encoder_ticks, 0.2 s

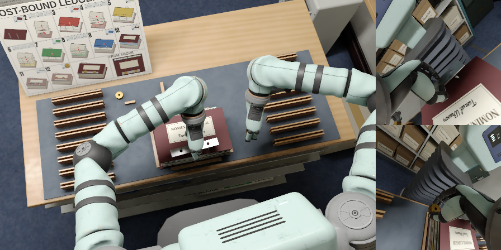R joints 69 56 -78 102 149 -97 -72, 342 -166 126, 0 0 -100, -90 43 0, 18, tips 13 24 105, 20 54 105, 6 55 106. L joints 62 19 -61 85 147 -132 -52, 328 7 111, -1 0 -100, 100 4 -1, 9, tips 15 -24 90, 15 -54 92, 5 -37 55. Torso joints 377. Base. Camera 57 90 1132, 32 -8 -95, -21 -98 1
2838,2690,1157,3212,3741,939,1230,18,13,24,105,20,54,105,6,55,106,2756,2266,1354,3015,3722,552,1453,9,15,-24,90,15,-54,92,5,-37,55,377,0,0,2048

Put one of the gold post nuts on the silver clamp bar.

2848,2672,1150,3201,3753,900,1210,3,13,29,103,19,52,104,6,51,104,2758,2254,1345,3008,3719,539,1437,0,15,-26,89,16,-50,90,5,-37,55,377,0,0,2048
